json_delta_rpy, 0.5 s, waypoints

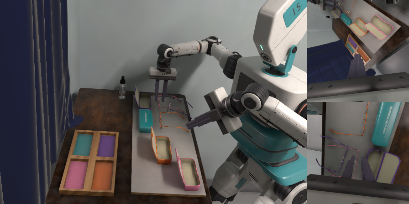R 263 -504 76, 0 0 -100, 93 -37 0, 24. L 482 92 329, 25 -66 -71, -24 66 -71, 0. Base. Camera 1082 894 940, -43 -76 -48, -89 44 10

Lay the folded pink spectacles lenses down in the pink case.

{"right": {"position": {"x": -0.2, "y": -0.2, "z": -17.2}, "rotation": {"roll": 0.3, "pitch": -0.5, "yaw": 0.0}}, "left": {"position": {"x": 0.0, "y": -0.9, "z": -0.3}}, "base": {"forward": -0.3, "left": 0.1, "turn_left": 0.0}}
